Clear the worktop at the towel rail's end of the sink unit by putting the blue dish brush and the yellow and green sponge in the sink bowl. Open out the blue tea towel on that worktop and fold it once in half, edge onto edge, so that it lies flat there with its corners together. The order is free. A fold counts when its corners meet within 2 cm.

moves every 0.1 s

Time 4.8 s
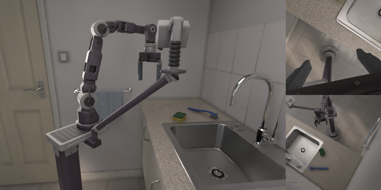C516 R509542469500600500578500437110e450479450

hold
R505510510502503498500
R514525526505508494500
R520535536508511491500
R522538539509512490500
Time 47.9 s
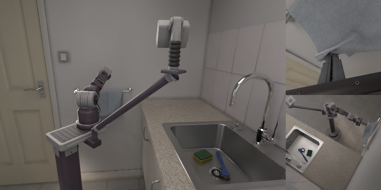C516 R384620564456543579586547522002e437538521

R503476487489485494500
R503473488489486493500
R505468490489487491500
R507464491489488489500
R509461492489489488500
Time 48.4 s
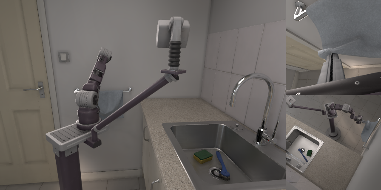C516 R387604559449564558586538534002e442508505

R509459492489489488500
R511457491491491488500
R512454490493494489500
R513451490495497490500
R514450489497499490500
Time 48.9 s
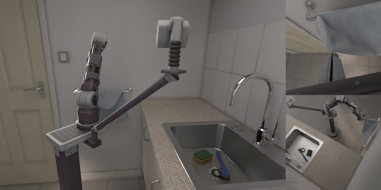C516 R394581554458580543589525539002e440488483

R515449488499500491500
R516448488499500491500
R520452488498503492500
R525456488498506494500
R531461488497510496500
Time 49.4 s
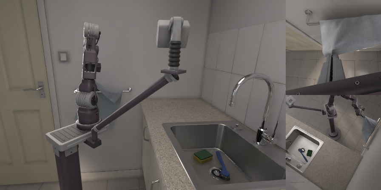C516 R405556547472586543593513533002e436479462

R535464488497512497500
R537467488496514497500
R539467487496514497500
R539468487496514497500
R540467487497515497500
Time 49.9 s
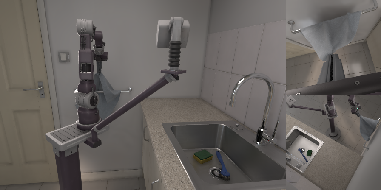C516 R424539540487590543599510509002e433477450

R540467487497515497500
R540467487496515498500
R540468487496514498500
R538470486497514497500
R535473485497513497500
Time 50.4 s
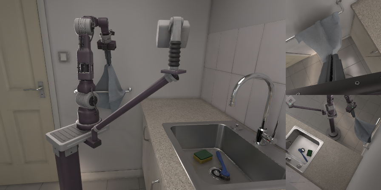C516 R444522533502592539599505484002e433477448

R532476484498511497500
R529480483500508497500
R524484481501506496500
R522486479501505496500
R520488479501504497500
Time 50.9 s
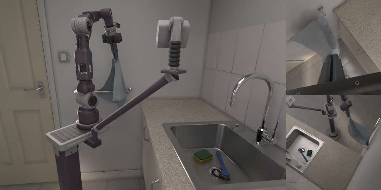C516 R457513523511591539596500472002e431477444

R519489479501504497500
R518489479501504497500
R519488478501504496500
R519488478501504496500
R519488477501504497500
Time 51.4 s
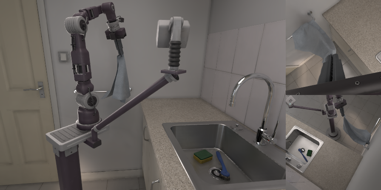C516 R467507513519590540594496465002e427477438

R518488478502504497500
R519489478502504497500
R519489478501504496500
R519488478501504497500
R518488479501504497500
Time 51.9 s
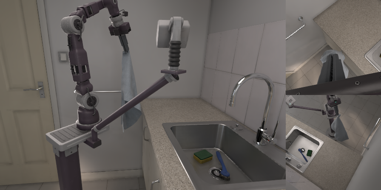C516 R477501501526587542591493459002e425477435

R511493486
hold
R501500499
hold
hold
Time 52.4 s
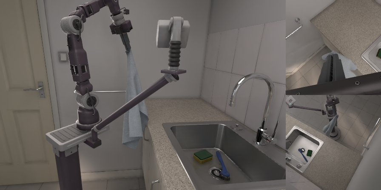C516 R479500499527587542590492458002e425477434

hold
hold
hold
hold
hold
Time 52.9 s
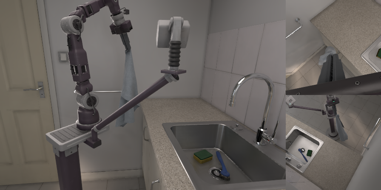C516 R479500499527587541590492458002e425477434

hold
hold
hold
hold
hold
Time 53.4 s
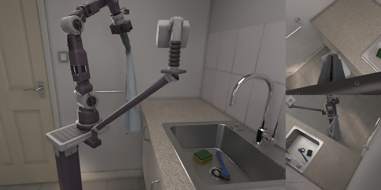C516 R479500499527587541590492458002e425477434

hold
hold
hold
hold
hold
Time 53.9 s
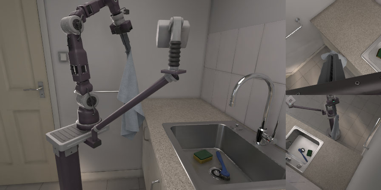C516 R479500499527587541590492458002e425477434

hold
hold
hold
hold
hold
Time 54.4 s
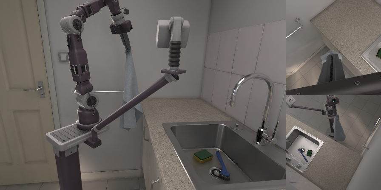C516 R479500499527587541590492458002e425477434

hold
hold
hold
hold
hold
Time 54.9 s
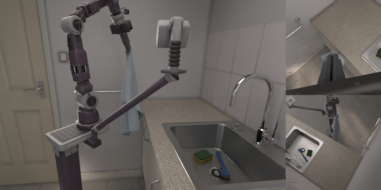C516 R479500499527587541590492458002e425477434

hold
hold
hold
hold
hold
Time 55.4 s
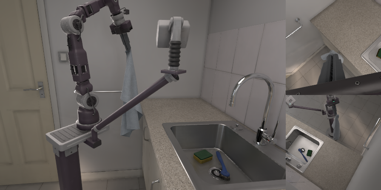C516 R479500499527587541590492458002e425477434

hold
hold
hold
hold
hold
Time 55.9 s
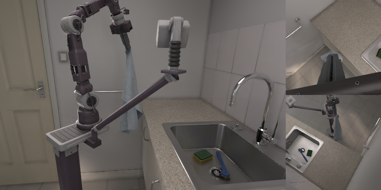C516 R479500499527587541590492458002e425477434

hold
hold
hold
hold
hold
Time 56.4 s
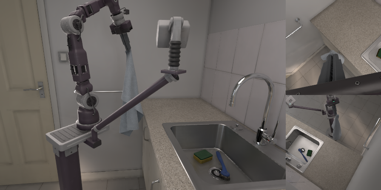C516 R479500499527587541590492458002e425477434

hold
hold
hold
hold
hold
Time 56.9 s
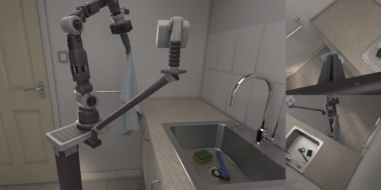C516 R479500499527587541590492458002e425477434

hold
hold
hold
hold
hold
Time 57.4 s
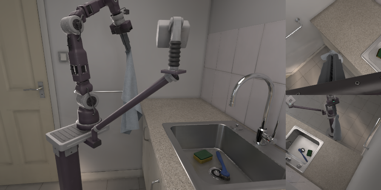C516 R479500499527587541590492458002e425477434

hold
hold
hold
hold
hold
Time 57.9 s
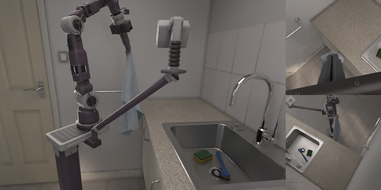C516 R479500499527587541590492458002e425477434

hold
hold
hold
hold
hold
hold
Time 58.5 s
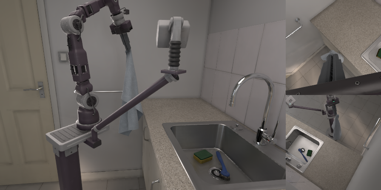C516 R479500499527587541590492458002e425477434

hold
hold
hold
hold
hold
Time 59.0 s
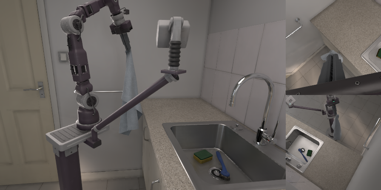C516 R479500499527587541590492458002e425477434

hold
hold
hold
hold
hold
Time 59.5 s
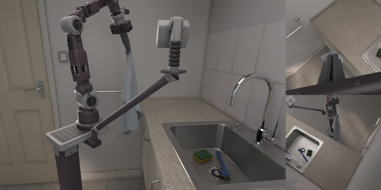C516 R479500499527587541590492458002e425477434

hold
hold
hold
hold
hold
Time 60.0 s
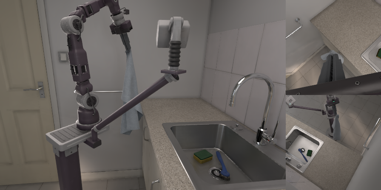C516 R479500499527587541590492458002e425477434

hold
hold
hold
hold
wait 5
R498510512501506503500
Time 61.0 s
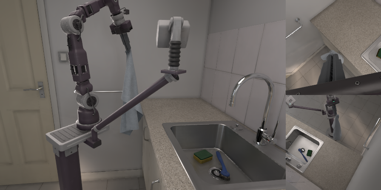C516 R479500499527587541590492458002e425477434

R497521523502513506500
R496527528502516508500
R496527528502516508500
R496527527503516508500
R496527528503516508500
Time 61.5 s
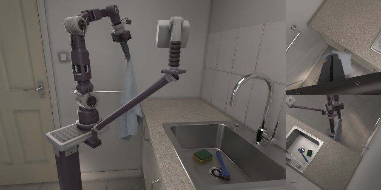C516 R477512512527589537577504436002e427477439

R496527528503516509500
R496526528502516509500
R495526528503516508500
R495527529503516508500
R496527528503516508500
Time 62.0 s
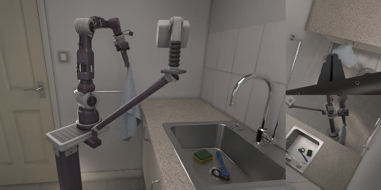C516 R474526526523592533554516417002e435477448

R496527529503516509500
R496526528503516509500
R495526528503516508500
R495526528502516508500
R496527529502516508500
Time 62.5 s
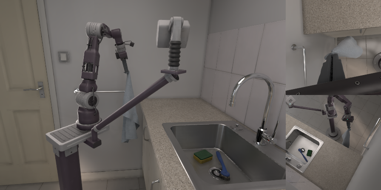C516 R472540541518594530525525406002e443480460

R496526529503516508500
R496526528503516508500
R496526528503516508500
R496527529503516508500
R495526529503516508500
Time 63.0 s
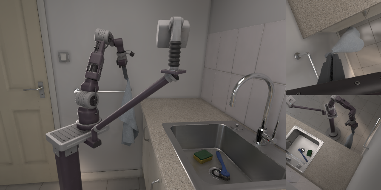C516 R469554555513595528493529405002e448486475

R496524526503514508500
R498516517502509505500
hold
R500500501
R500499500501500500500
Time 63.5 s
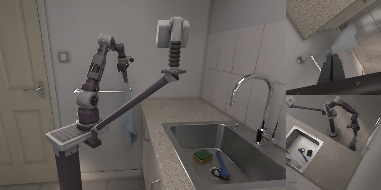C516 R468561563510595529478530407002e449490482

hold
hold
hold
hold
hold
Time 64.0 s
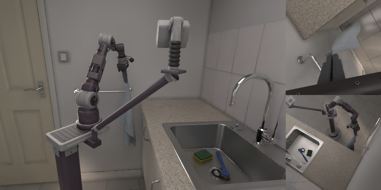C516 R468561563510595529478531408002e449489482

hold
hold
hold
hold
hold
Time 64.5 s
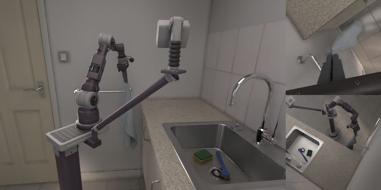C516 R468561563510595529478531408002e449489482

hold
hold
hold
hold
hold
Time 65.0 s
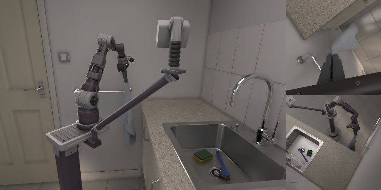C516 R468561563510595529478531408002e449489482

hold
hold
hold
hold
hold
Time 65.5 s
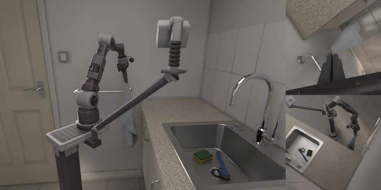C516 R468561563510595529478531408002e449489482

hold
hold
hold
hold
hold
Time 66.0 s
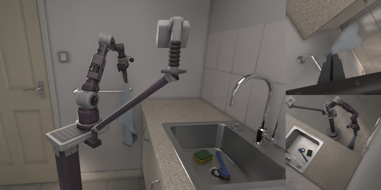C516 R468561563510595529478531408002e449489482

hold
hold
hold
hold
hold
